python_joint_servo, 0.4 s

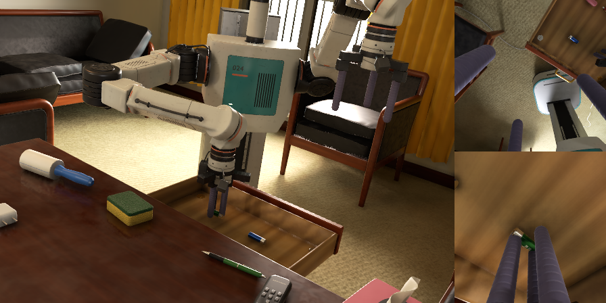R joints 86 43 90 105 52 106 163, 580 -143 716, 0 0 -100, 70 -71 0, 22. L joints 145 -2 13 56 29 -108 46, 696 147 1064, 0 0 -100, 0 -100 0, 116. Torso joints 541. Camera 1723 -322 1333, -92 15 -36, 12 99 12
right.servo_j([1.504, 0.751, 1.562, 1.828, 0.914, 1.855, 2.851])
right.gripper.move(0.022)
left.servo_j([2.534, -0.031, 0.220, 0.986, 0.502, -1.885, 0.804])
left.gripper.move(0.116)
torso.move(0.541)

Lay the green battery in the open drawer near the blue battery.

right.servo_j([1.477, 0.748, 1.556, 1.822, 0.906, 1.827, 2.863])
right.gripper.move(0.040)
left.servo_j([2.534, -0.031, 0.220, 0.987, 0.502, -1.885, 0.803])
